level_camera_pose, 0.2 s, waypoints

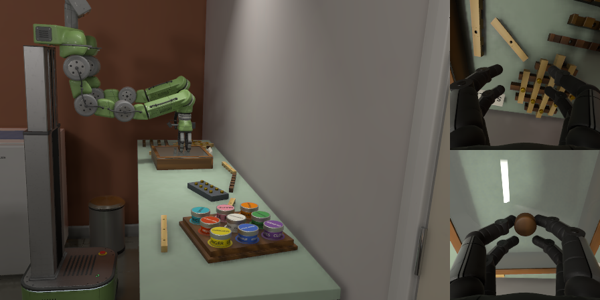R -188 441 2058, 0 100 0, -26 0 97, 24, tips 19 -19 147, 18 21 147, -18 19 146, -18 -18 146. L -238 387 2359, 0 100 0, -36 0 93, 67, tips 19 41 147, 18 -41 147, -18 -41 147, -18 41 147. Base. Camera 515, 1 21 98, 100 -4 0
R453610765500600500474500597024t500500500i500500500m500500500r500500500 L440597840500600500464500593067t500500500i500500500m500500500r500500500 B500500500

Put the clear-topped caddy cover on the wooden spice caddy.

R453610765500600500474500597027t500498500i500501500m500496501r500504501 Lm500499501r500501500
